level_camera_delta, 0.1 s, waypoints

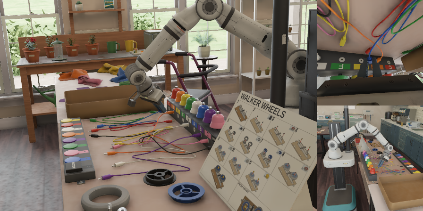R -6 432 1569, 43 78 47, -68 -7 73, 11. Base. Camera 1302, -1 26 97, 100 4 0

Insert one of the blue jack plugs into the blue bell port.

R520500440498521499489 B500500500
